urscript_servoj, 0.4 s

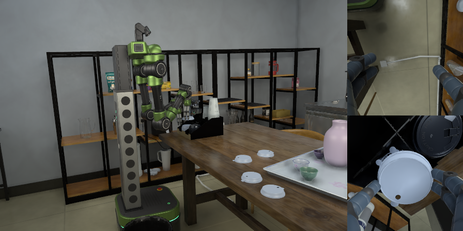R joints -28 -1 137 18 -99 160, 383 -24 910, 0 -1 -100, -55 -84 1, 77, tips 0 -47 146, 12 47 147, -12 47 147. L joints 16 -1 113 -36 -91 -123, 444 390 783, 0 0 -100, 17 98 0, 88, tips 0 53 146, 12 -52 147, -12 -52 147. Torso joints 549. Base. Camera -363 -1942 1276, 31 94 -17, 95 -32 -5
servoj([-0.4843, -0.0175, 2.3864, 0.3155, -1.7330, 2.7887]) # right
rq_move(99) # right
set_thumb([0.000, -0.047, 0.146]) # right
set_index([0.012, 0.047, 0.147]) # right
set_middle([-0.012, 0.047, 0.147]) # right
servoj([0.2724, -0.0161, 1.9659, -0.6217, -1.5934, -2.1479]) # left
rq_move(76) # left
set_thumb([0.000, 0.053, 0.146]) # left
set_index([0.012, -0.052, 0.147]) # left
set_middle([-0.012, -0.052, 0.147]) # left
set_torso([0.549])
set_base([0.000, 0.000, 0.0000])

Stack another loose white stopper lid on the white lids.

servoj([-0.5277, -0.0699, 2.3040, 0.3129, -1.5959, 2.7527]) # right
rq_move(128) # right
set_thumb([0.000, -0.039, 0.146]) # right
set_index([0.012, 0.039, 0.147]) # right
set_middle([-0.012, 0.040, 0.147]) # right
servoj([0.2729, -0.0161, 1.9659, -0.6208, -1.5933, -2.1481]) # left
set_index([0.012, -0.053, 0.147]) # left
set_base([0.000, 0.000, 0.0003])
